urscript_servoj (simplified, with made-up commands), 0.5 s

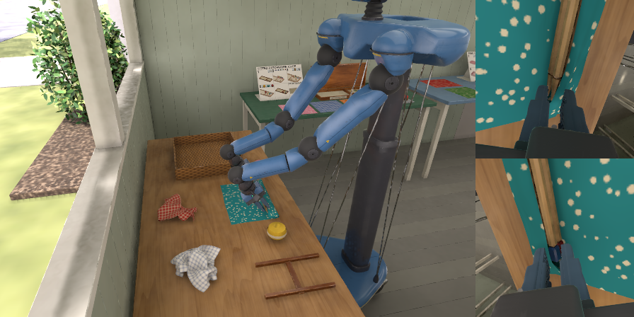R joints -10 32 45 6 -111 -79, 472 -127 38, -56 0 -83, 83 -2 -56, 16. L joints -14 36 39 8 -108 -77, 476 86 38, -56 0 -83, -83 2 56, 16. Torso joints 754. Base. Camera 843 1220 929, -19 -86 -48, -97 22 -2
right: servoj([-0.1708, 0.5564, 0.7918, 0.0993, -1.9361, -1.3764])
right: rq_move(212)
left: servoj([-0.2413, 0.6205, 0.6763, 0.1452, -1.8763, -1.3432])
left: rq_move(211)
set_torso([0.754])
set_base([0.000, 0.000, 0.0000])

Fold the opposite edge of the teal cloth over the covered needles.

right: servoj([-0.1764, 0.4713, 0.9964, 0.0725, -1.8832, -1.3704])
right: rq_move(174)
left: servoj([-0.2486, 0.5209, 0.9118, 0.1093, -1.8424, -1.3311])
left: rq_move(173)
set_base([0.000, 0.000, 0.0003])
